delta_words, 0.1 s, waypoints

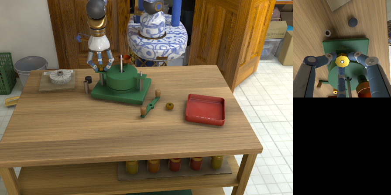R -184 640 1096, -1 100 1, 72 0 69, 30, tips 0 -23 147, 19 13 147, -21 9 146. Base. Camera 761, 1 59 81, 100 -2 0

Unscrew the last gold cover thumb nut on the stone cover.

R down 1 away 1 tipaway 0 open 1t500499500i501500500m501501500 B500500500
